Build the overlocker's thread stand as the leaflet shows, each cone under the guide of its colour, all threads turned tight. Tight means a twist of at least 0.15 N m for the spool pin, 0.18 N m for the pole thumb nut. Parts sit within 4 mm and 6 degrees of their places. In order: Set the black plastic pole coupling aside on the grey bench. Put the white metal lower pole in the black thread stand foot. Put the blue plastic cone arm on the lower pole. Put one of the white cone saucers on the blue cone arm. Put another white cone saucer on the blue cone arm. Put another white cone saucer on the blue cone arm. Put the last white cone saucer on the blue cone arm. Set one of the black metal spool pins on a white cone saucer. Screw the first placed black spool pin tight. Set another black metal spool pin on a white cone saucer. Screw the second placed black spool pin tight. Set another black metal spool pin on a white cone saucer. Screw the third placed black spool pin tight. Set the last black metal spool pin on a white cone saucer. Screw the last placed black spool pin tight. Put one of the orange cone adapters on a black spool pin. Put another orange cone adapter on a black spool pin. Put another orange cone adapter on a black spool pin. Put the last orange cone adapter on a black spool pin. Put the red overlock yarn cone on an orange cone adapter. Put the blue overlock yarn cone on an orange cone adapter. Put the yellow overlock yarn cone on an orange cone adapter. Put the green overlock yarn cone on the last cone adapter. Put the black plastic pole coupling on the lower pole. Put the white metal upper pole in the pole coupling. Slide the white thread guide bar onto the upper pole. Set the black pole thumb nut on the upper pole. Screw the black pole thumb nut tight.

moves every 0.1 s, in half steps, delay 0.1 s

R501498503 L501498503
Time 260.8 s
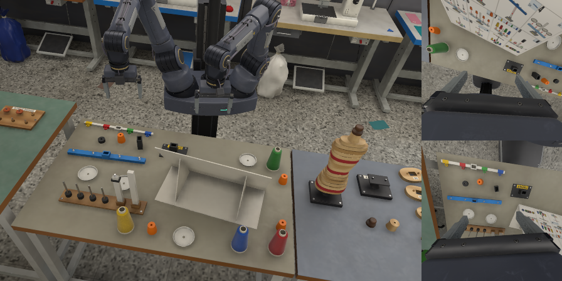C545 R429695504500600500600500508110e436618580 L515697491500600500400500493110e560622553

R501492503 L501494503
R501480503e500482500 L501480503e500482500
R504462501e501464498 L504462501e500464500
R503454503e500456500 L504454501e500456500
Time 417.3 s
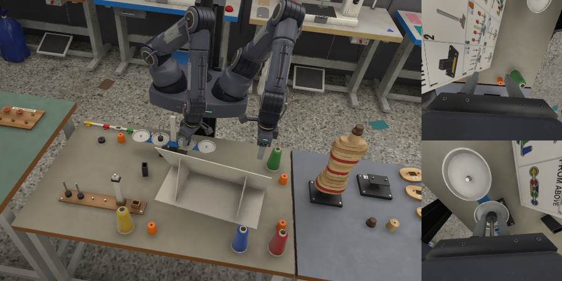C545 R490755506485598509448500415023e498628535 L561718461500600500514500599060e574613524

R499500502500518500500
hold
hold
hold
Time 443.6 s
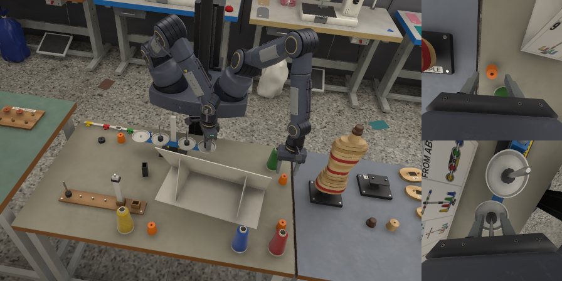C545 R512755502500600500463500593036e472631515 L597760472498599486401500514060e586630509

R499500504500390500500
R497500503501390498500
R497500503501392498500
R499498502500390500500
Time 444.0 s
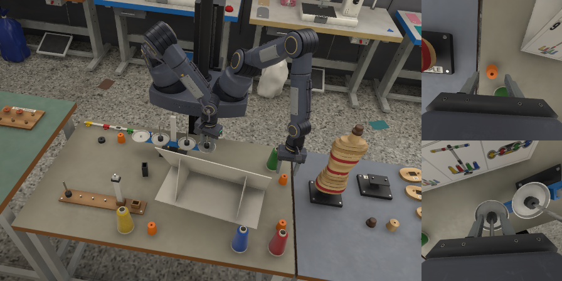C545 R512755502500600500406500535036e464635510 L597760472498599486401500514060e586630509

R499498502500390500500
R499500502500392500500
R497500501500412500500
R499498502500436500500
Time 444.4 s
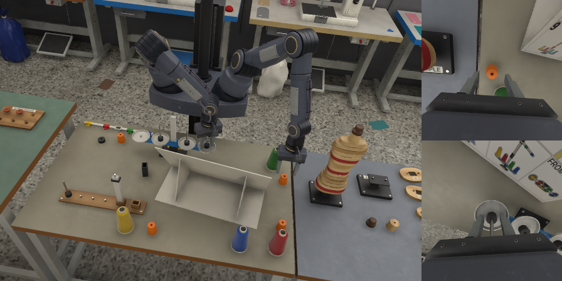C545 R512755502499600500411500454036e458641505 L597760472498599486401500514060e586630509

R499498502501466498500
hold
R499500504
R499500504498500499500
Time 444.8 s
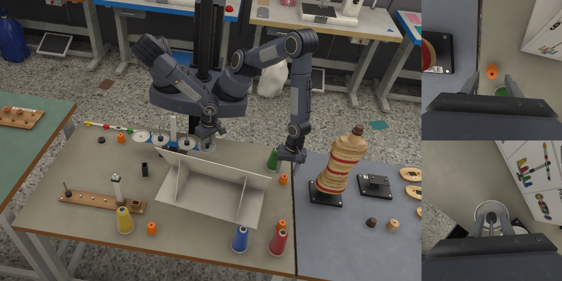C545 R512755502500600500429500430036e455643504 L597760472498599486401500514060e586630509

hold
R499498502500500500500
hold
hold
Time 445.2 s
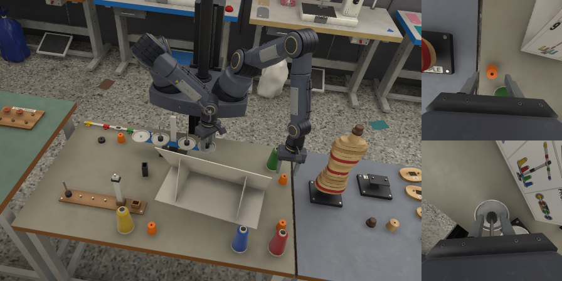C545 R512755502500600500429500430036e455643504 L597760472498599486401500514060e586630509

R497498501500500500464
hold
hold
hold
hold
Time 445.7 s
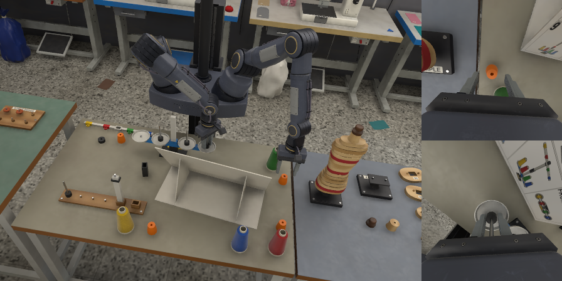C545 R512755502500600500429500430023e455643504 L597760472498599486401500514060e586630509

hold
R499500502500504500500
R499500502500526500500
R499498504500550500500
R499498504498578499500
